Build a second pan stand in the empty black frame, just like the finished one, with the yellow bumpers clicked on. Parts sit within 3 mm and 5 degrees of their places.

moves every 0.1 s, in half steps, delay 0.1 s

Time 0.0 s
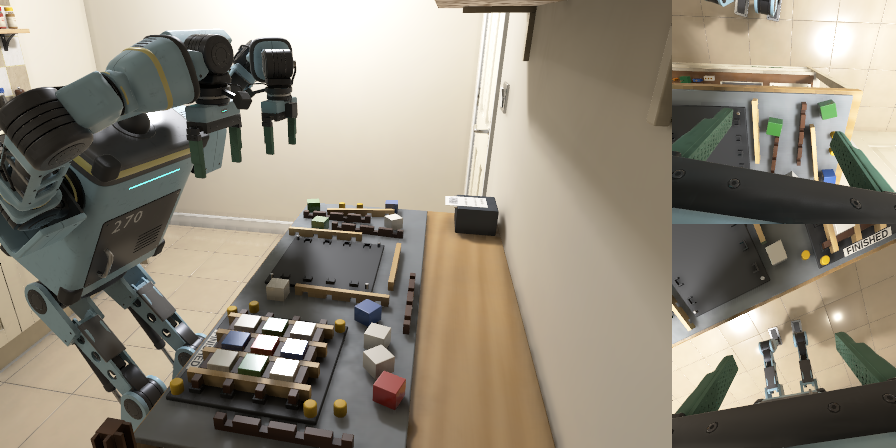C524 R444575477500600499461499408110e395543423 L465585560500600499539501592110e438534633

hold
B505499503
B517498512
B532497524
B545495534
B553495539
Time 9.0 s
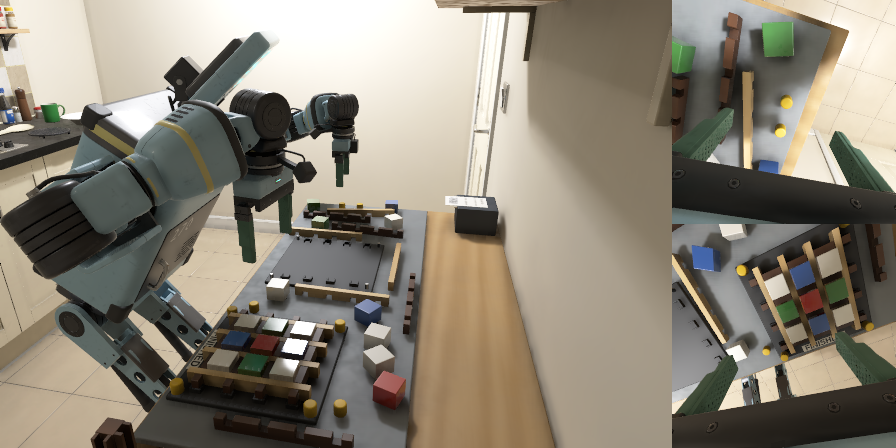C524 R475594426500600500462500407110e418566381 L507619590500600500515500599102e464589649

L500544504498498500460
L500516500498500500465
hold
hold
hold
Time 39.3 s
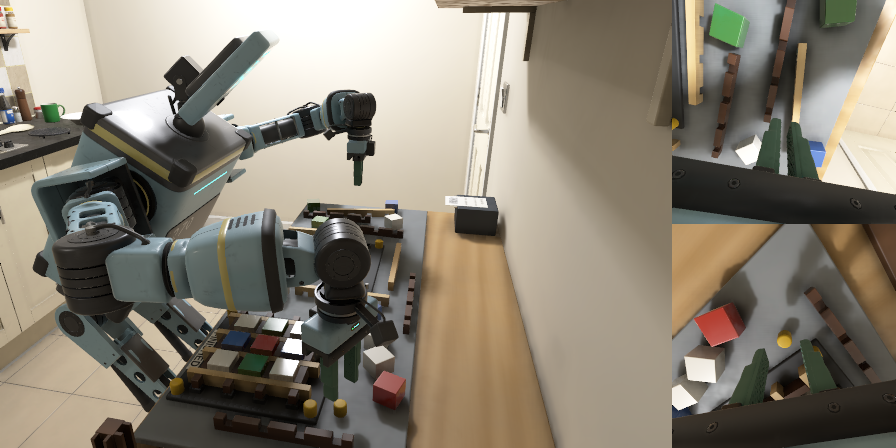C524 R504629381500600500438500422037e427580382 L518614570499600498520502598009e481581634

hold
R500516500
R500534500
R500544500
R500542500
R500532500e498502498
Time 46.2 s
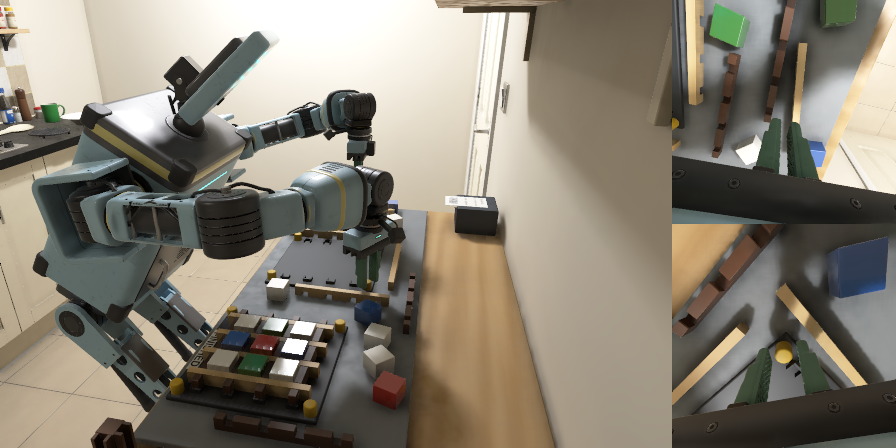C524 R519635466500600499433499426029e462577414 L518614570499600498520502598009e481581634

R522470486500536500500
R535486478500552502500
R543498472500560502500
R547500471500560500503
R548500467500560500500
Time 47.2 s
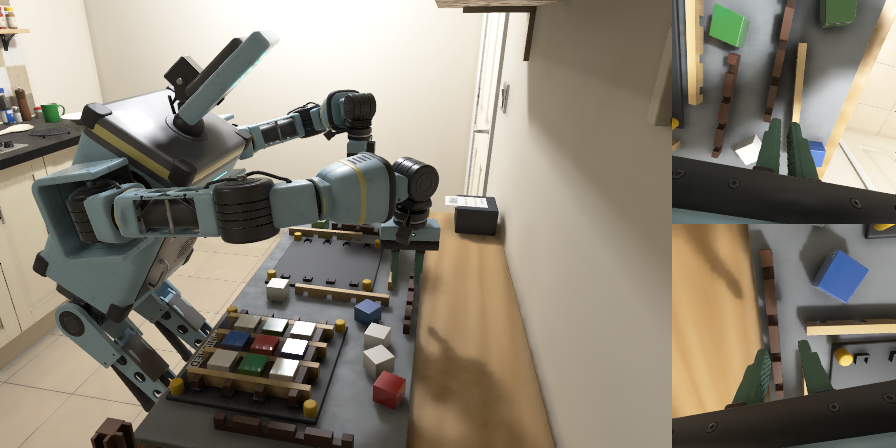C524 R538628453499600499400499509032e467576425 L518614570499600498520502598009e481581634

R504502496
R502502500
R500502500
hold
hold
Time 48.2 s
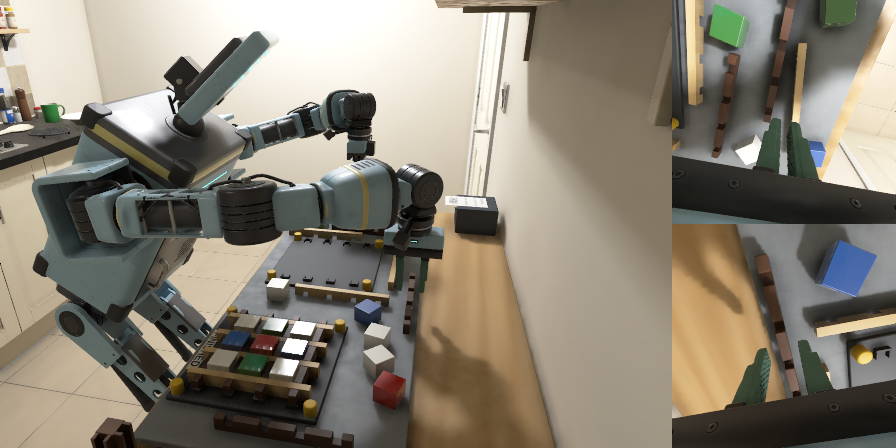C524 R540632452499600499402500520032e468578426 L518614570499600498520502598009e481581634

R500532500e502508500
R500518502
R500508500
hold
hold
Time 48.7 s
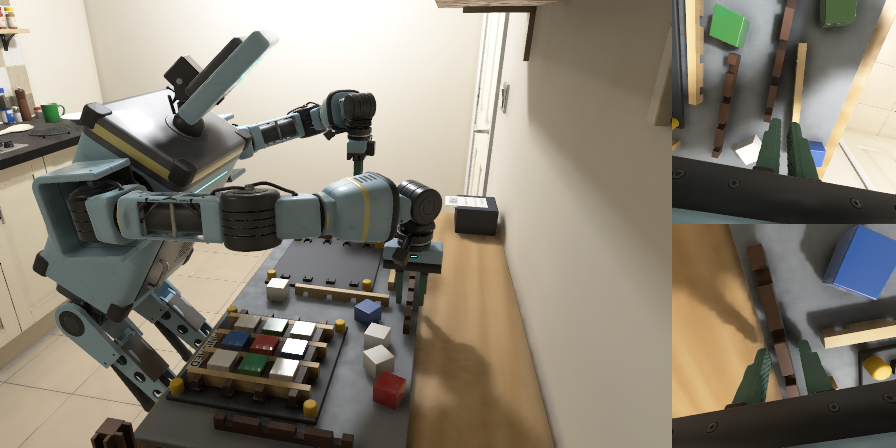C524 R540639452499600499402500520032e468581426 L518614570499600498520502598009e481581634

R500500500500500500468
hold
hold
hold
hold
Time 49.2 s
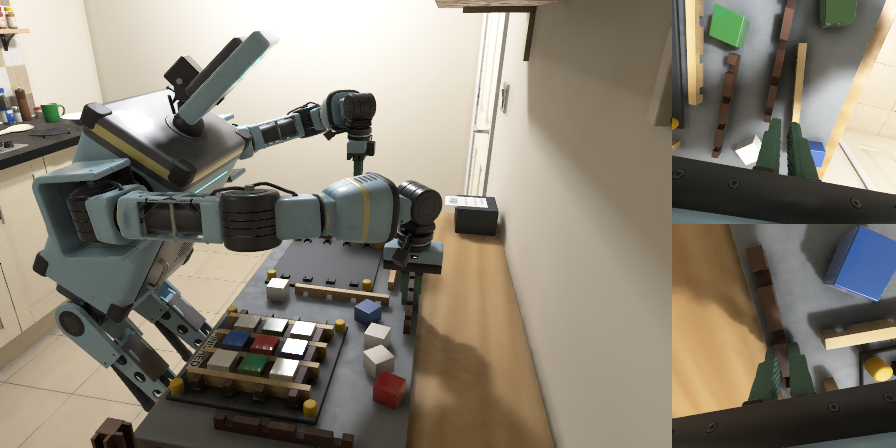C524 R540639452500600499402500520011e468581426 L518614570499600498520502598009e481581634

hold
R497484506
R493468513
R480452536
R465446561
R453452583
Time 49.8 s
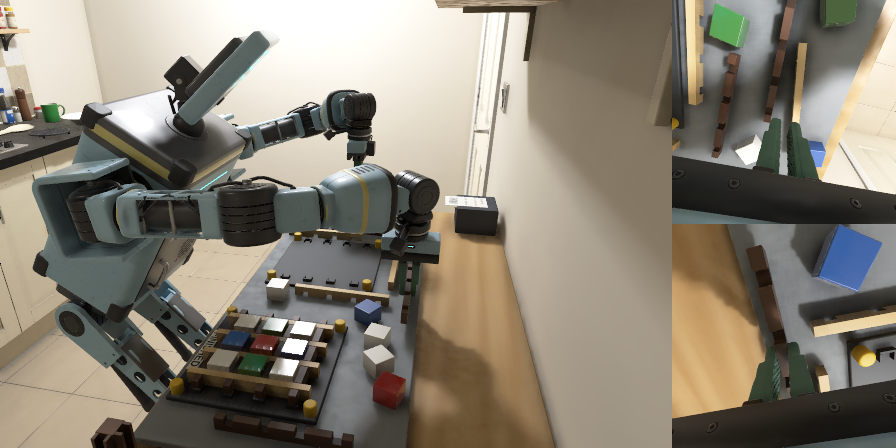C524 R538633456500600499402500520011e468577425 L518614570499600498520502598009e481581634

R445470597
R443488601
R445502601
R450516591
R458528576
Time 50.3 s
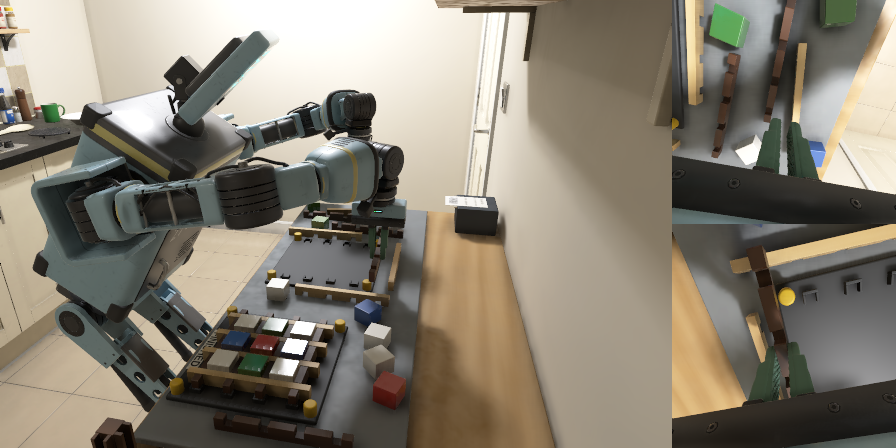C524 R524627481500600498402500520011e468572429 L518614570499600498520502598009e481581634

R473532549
R485528525
R495516510500502500500
hold
R500500500500500500500
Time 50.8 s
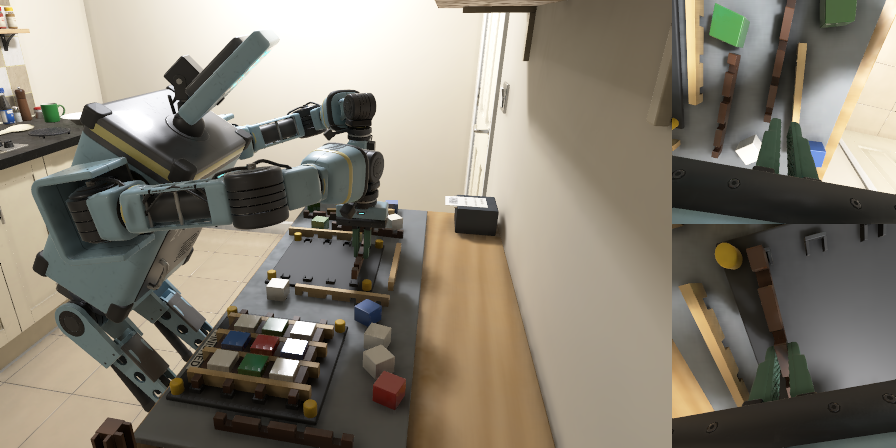C524 R517633493500600498402500521011e470574433 L518614570499600498520502598009e481581634

hold
hold
R500502500
R500506500
R500510498
R500510498
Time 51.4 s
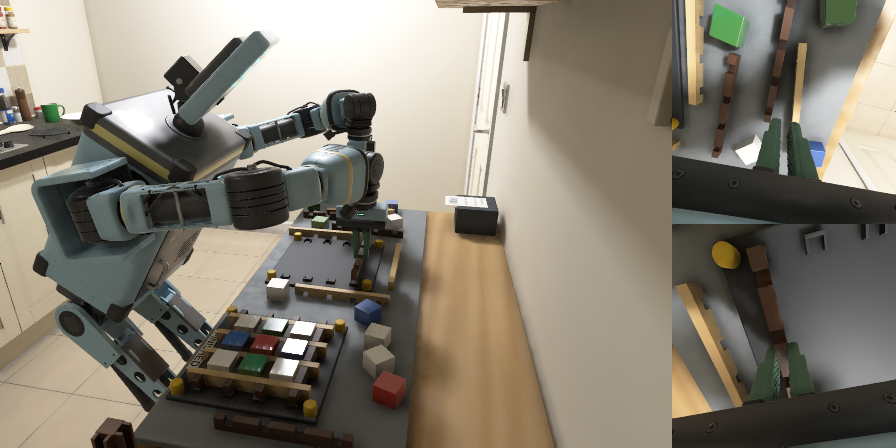C524 R517634493500600498402500521011e470575433 L518614570499600498520502598009e481581634

R500510500e500496502
R500510500
R500510500
R500510500
R500508500
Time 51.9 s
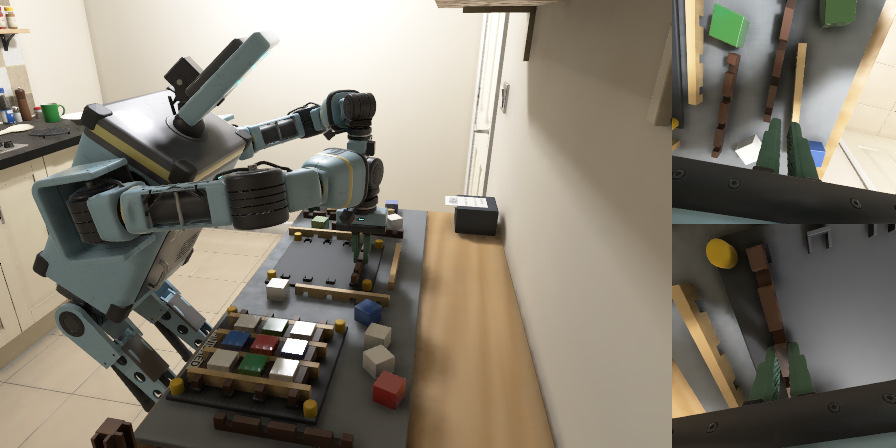C524 R517637492500600498402500521011e470575433 L518614570499600498520502598009e481581634

hold
hold
R500502500500500500513 L503506490
R500500500 L505514476500502500511
L512530447500506500500
R500496500 L519544418500510500516
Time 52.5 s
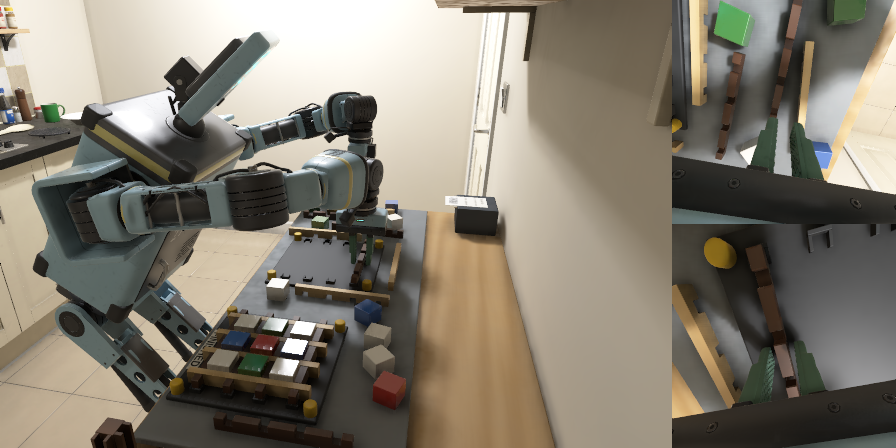C524 R517637492500600499402500521024e470575433 L519616566499600498521502598020e482582632

R500486498 L521554402500510500500e548514429
R499472494 L520552406500508500500e544510422
R490456479 L513538433500506500500
R482450460 L506522462500504498500
R469458432 L501510486
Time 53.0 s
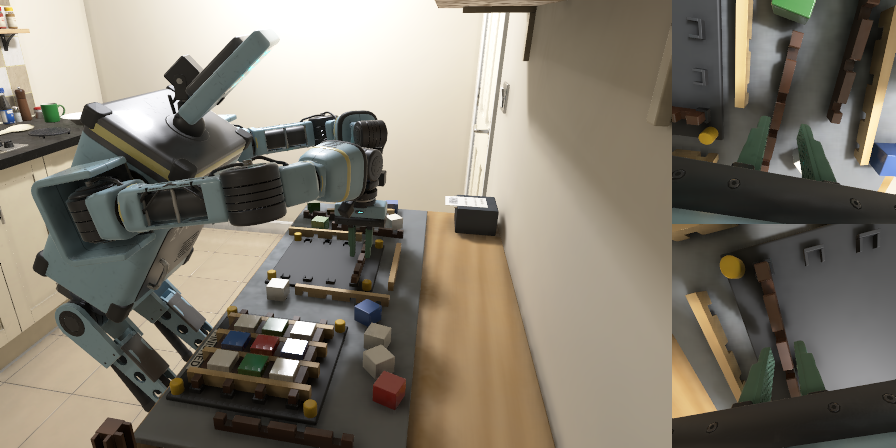C524 R516630489500600499402501521024e469572431 L524628545498600499528502596032e493585615

R459470411 L500504496
R454476401500500500500
R453478398 L500500500500502500500
R453478396 L500498500
R455480397e428494420
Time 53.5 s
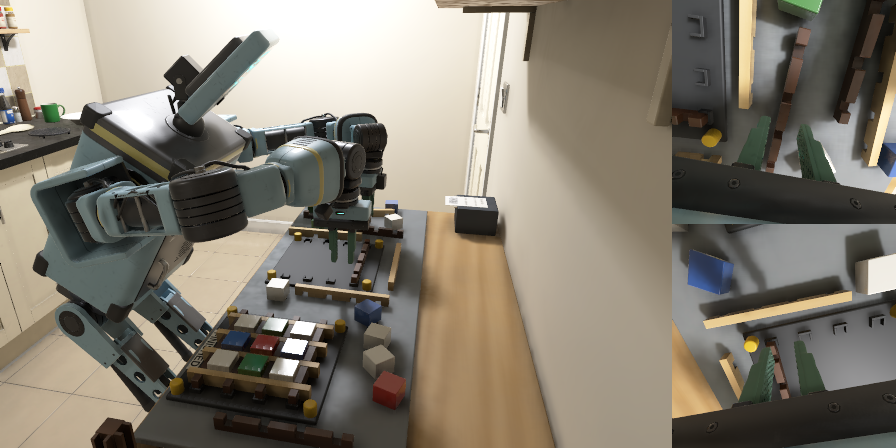C524 R505622465501600499402501521024e457568409 L524629544499600499529502596032e494586614

R455480397
R453478396 L500500500
R453478396
R455478397498500500500
R460482407e424506456
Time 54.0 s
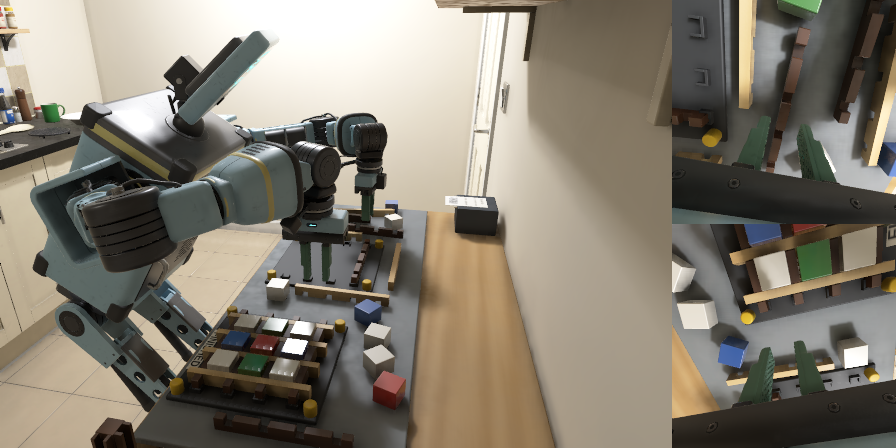C524 R492617437500600499402501521024e436569389 L524629544499600499529502596032e494586614

R466484424e437506467
R477488449e462504482
R489494475
R497500492
R500500498
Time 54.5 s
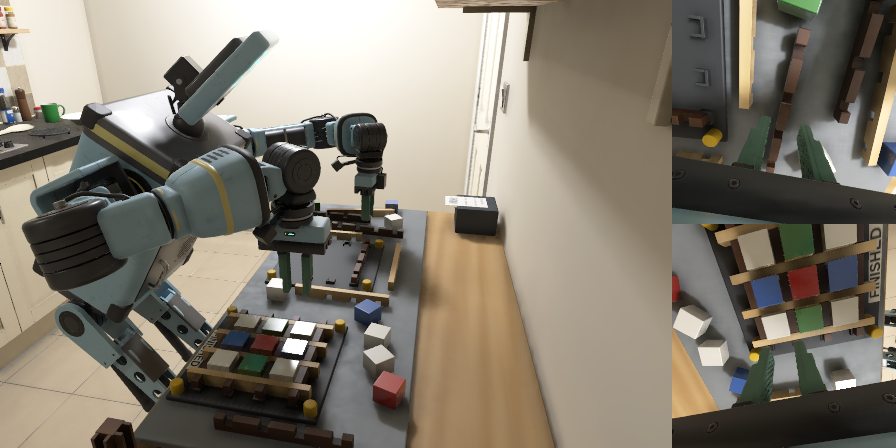C524 R486614422500600499402501520024e422571381 L524629544499600499529502596032e494586613

hold
R500500500
L500502500
L500516500
L500532498
L500540498
L500540500
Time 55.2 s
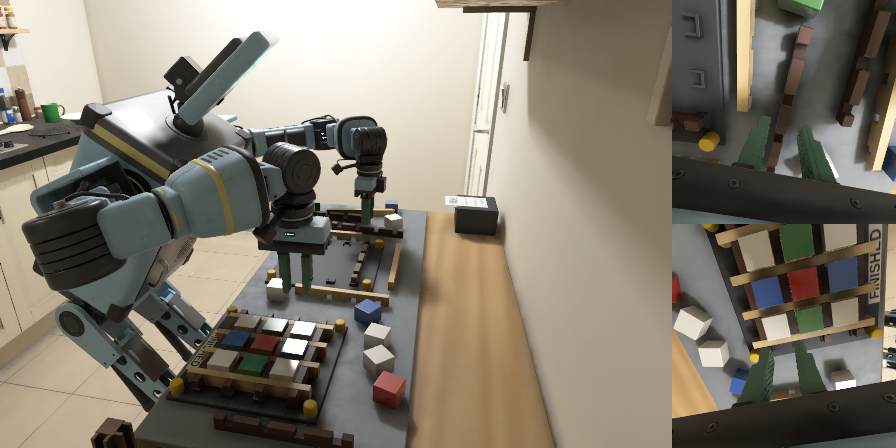C524 R486614422500600498402501521024e422570381 L524632543499600499529502596032e494588614

L500532500
L500520500
L500508500
hold
hold
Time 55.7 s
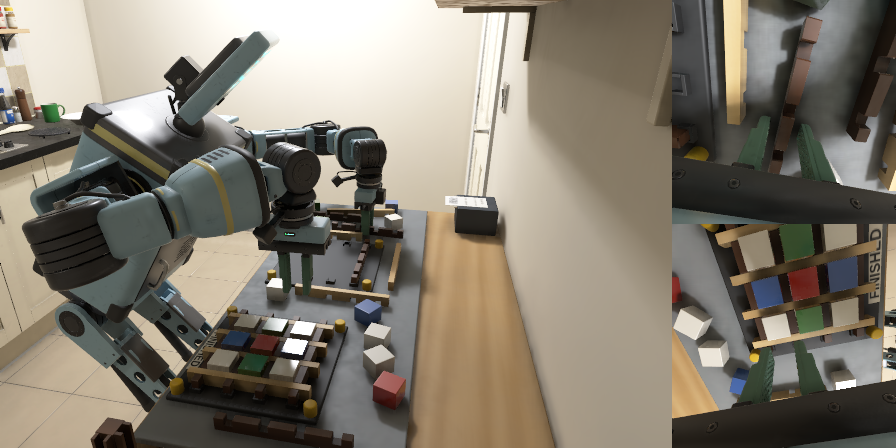C524 R486614422500600498402501521024e422570381 L524639543499600499529501596032e494591614

L500500500498500500468
hold
hold
hold
hold
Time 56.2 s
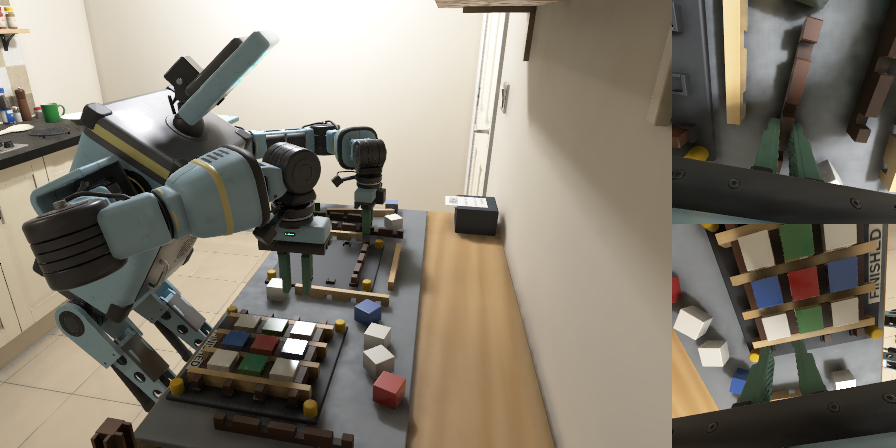C524 R486614422500600498402501521024e422570381 L524639543499600498529502596011e494591614

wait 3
L496484496500506500500
L491468489500516500500
L477452469500538500500e508472479
L463448450502558500500e514468463
L449456430502568500500
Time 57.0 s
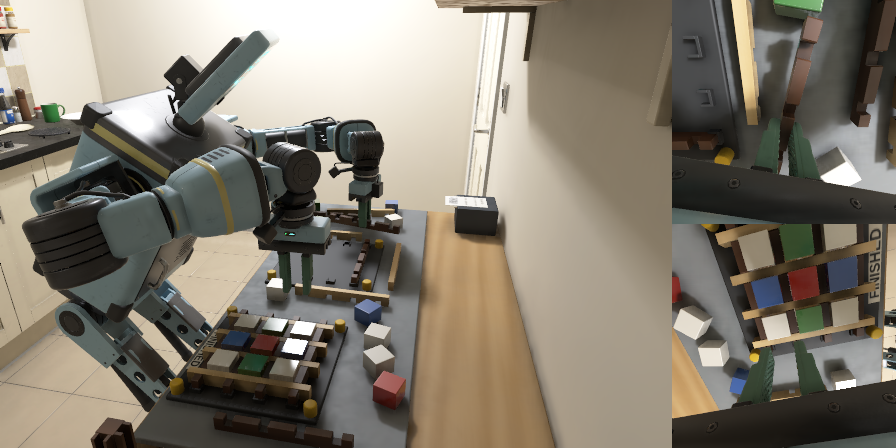C524 R486613422500600498402501521024e422570381 L521631539499600498548502588011e495588612

L440472419502572502500
L439484415502572502500
L437496415502572500500
L437502415502572500500e513494419
L437506415500572502500e509498418
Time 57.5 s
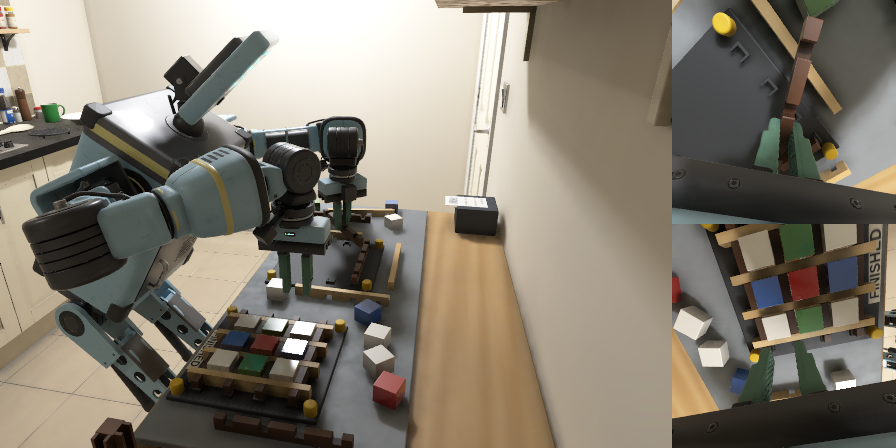C524 R486614422500600498402501521024e422570381 L505626517498600501592501539011e500585594

L444518422500570502500e504506422
L455528435502566500500
L470530459502548500500
L484526478500530500500
L495516491498514500500
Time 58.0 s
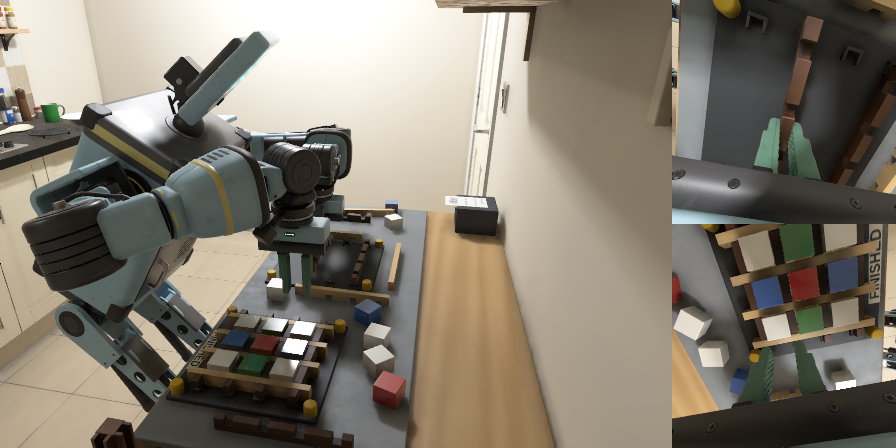C524 R486614422500600498402501521024e422570381 L493632500498600503599502484011e501586575

hold
hold
hold
L500494500
L498490500498500502500
L498496500496500502500
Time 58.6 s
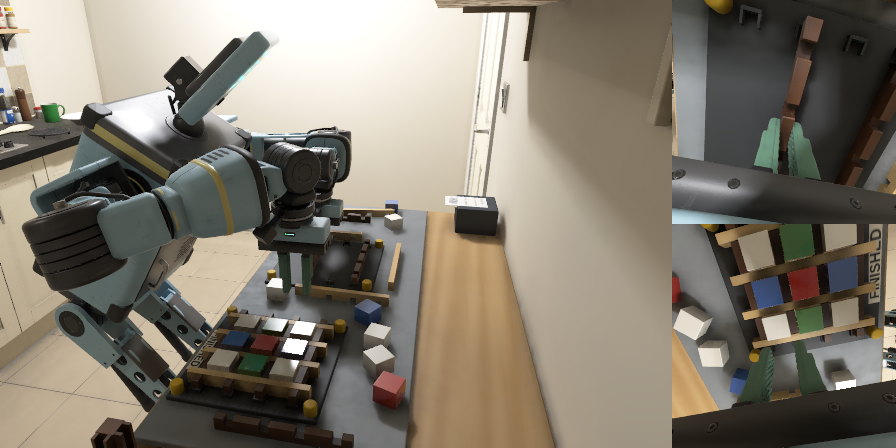C524 R486614422500600498402501521024e422571381 L492633499499600502598502481011e501587574

L498508500496500502500
hold
hold
hold
L500502500
L500504500498500498500
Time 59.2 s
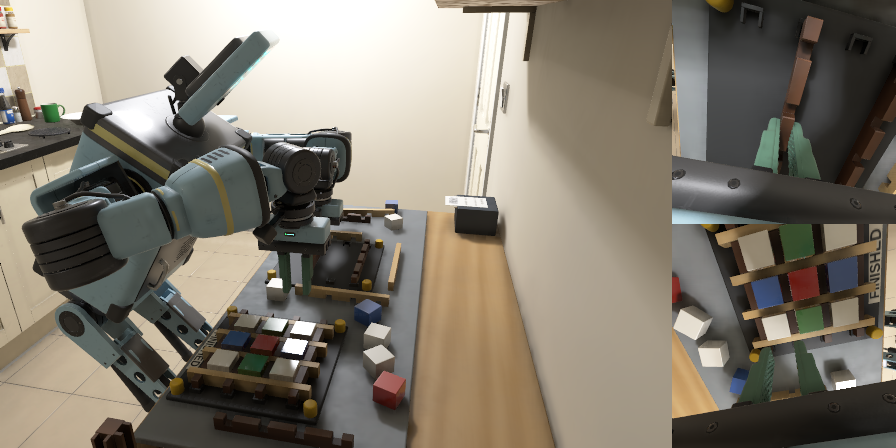C524 R486614422500600498402501521024e422570381 L492633499498600499598502481011e501588575

L500508500
L500510500500500500500
L500510500
L500510500
L498512500
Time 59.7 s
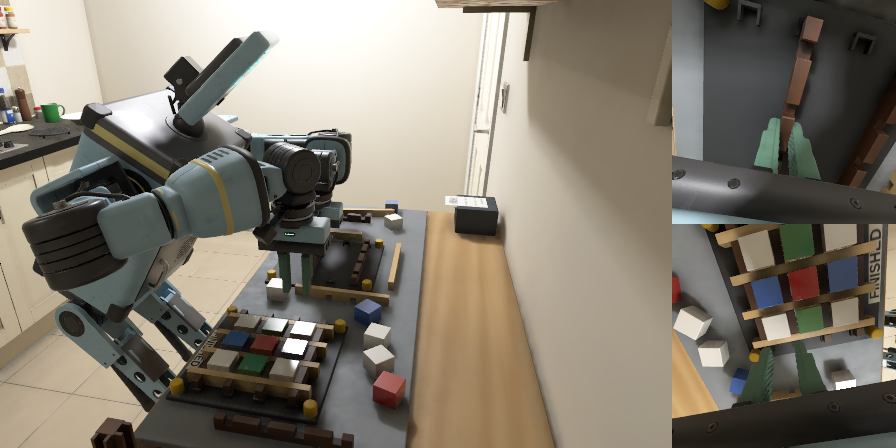C524 R486614422500600498402501521024e422570381 L492635499498600499598502481011e501589575

L500512500
L500508500
hold
hold
L500502500500500500513
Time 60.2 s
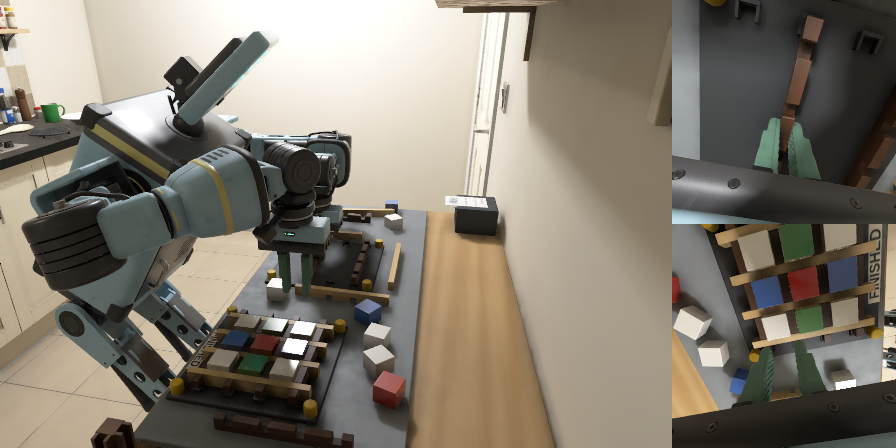C524 R486614422500600498402501521024e422570381 L492637499498600499598501481011e501591575

L500498500
L500486500
L500470502500498500500
L501460510500488500500
L505460525500474500500
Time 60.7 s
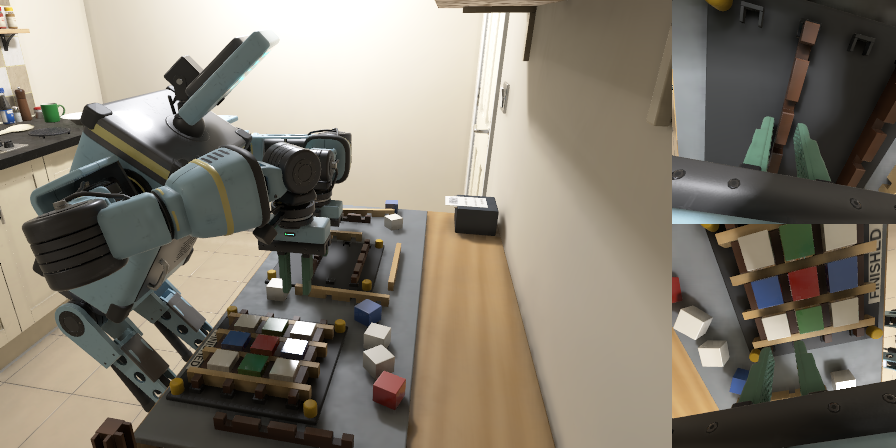C524 R486614422500600498402501521024e422571381 L492633499498600499598501482024e501589575

L512472556498454500500e500480560
L517488588498438500500e496488594
L520496613498428500500e488498615
L521498625500426500500e477500624
L522500629500426502500
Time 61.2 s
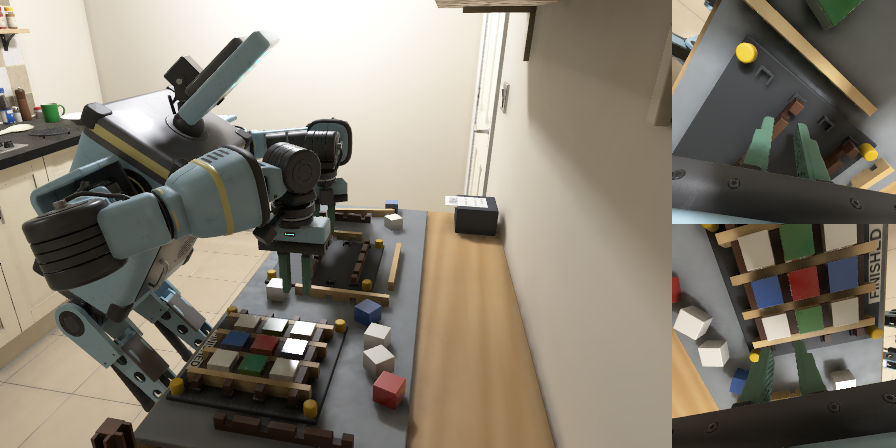C524 R486614422500600499402501521024e422570381 L496628521500600497594501533024e500585594

L523500627498426502500
L523500627500426500500
L521500625500426500500
L520500615500428500500
L518500598500432500500
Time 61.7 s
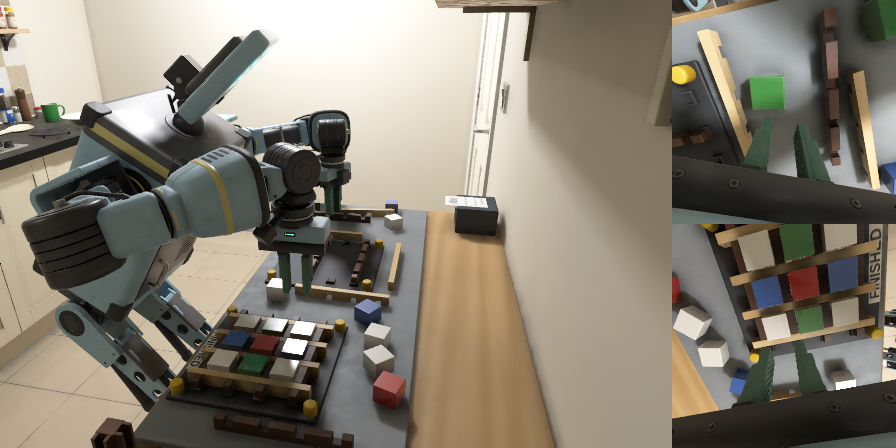C524 R486614422500600499402501521024e422570381 L501628555501600497551502586024e486587627

L511502566500450500500
L506502535500468500500e475492526
L503502512500486500500e491492507
L502502502500496500500
L500502500
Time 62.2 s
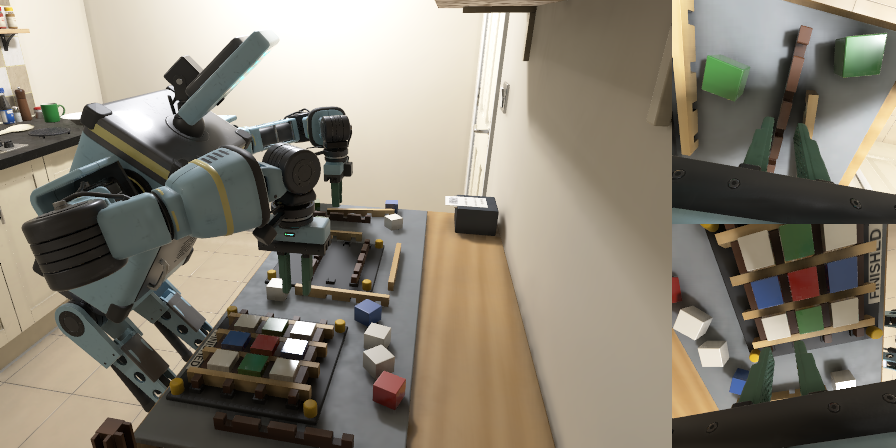C524 R486614422500600498402501521024e422571381 L503628567502600497520503598024e475587640

hold
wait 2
L500516500502500502500
L500532500504500504500
L500540500502500504500
L500540500
